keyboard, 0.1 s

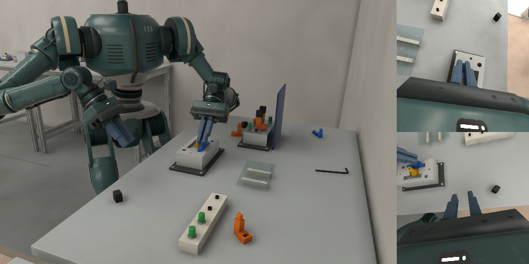R -191 321 789, 62 76 -19, -29 0 -96, 24. L 14 354 878, -25 71 -65, -93 1 37, 6. Base. Camera 438, 0 35 94, 100 -1 0

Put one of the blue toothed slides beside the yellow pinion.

L> f1 x6
